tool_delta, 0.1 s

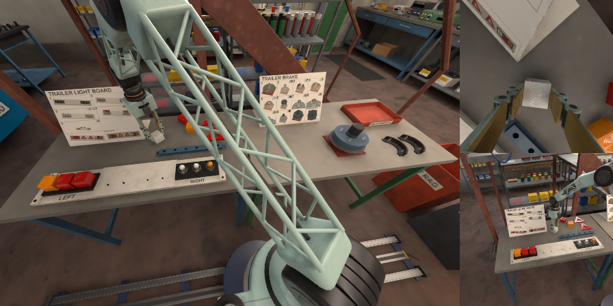R -437 627 661, 0 100 0, 65 0 76, 55. Base. Camera 675, 0 77 63, 100 0 0

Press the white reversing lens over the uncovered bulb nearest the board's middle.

R477496480500500506491 B500500500
